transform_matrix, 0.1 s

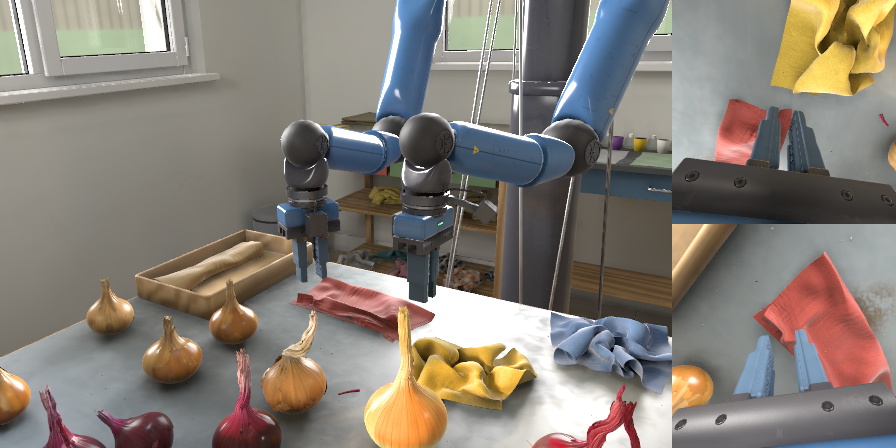R 547 -174 61, 0 1 -100, -87 48 0, 25. L 557 48 84, 3 0 -100, 100 0 3, 14. Base. Camera 1262 435 452, -75 -58 -31, -60 80 -3
right matrix: -0.485 -0.875 0.001 0.547 -0.875 0.485 0.008 -0.174 -0.007 0.003 -1.000 0.061; gripper: 0.025
left matrix: -0.003 1.000 0.031 0.557 1.000 0.003 0.003 0.048 0.003 0.031 -1.000 0.084; gripper: 0.014
base: 0.000 0.000 0.000

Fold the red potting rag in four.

right matrix: -0.552 -0.834 0.001 0.546 -0.834 0.552 0.008 -0.170 -0.007 0.003 -1.000 0.062; gripper: 0.028
left matrix: -0.003 0.999 0.040 0.556 1.000 0.003 0.003 0.052 0.003 0.040 -0.999 0.086
